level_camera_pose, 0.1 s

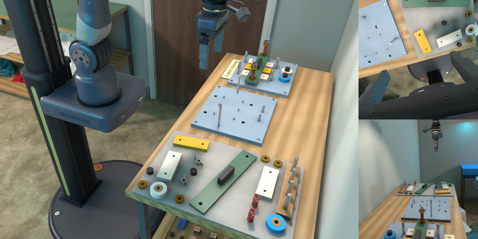R 91 398 794, 0 100 0, -42 0 -91, 106. Base. Camera 1531, 0 62 79, 100 -1 0
R523600448500600500458500409106 B500500500

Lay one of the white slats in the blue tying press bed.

R520606446500600500445500416066
